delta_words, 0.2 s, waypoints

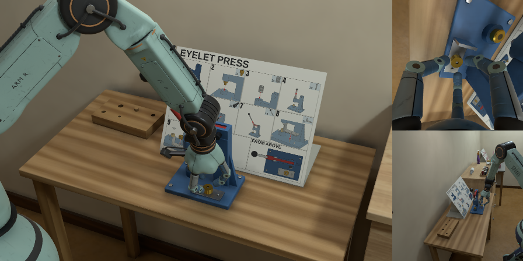R -8 908 1031, 3 97 25, 58 -22 79, 30, tips 0 -24 147, 20 11 147, -20 12 146. Base. Camera 1748, -2 59 81, 100 4 0

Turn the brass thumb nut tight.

R right 1 down 2 away 2 tipnear 1 tipleft 1 close 1t500500500i500500500m500500500 B500500500
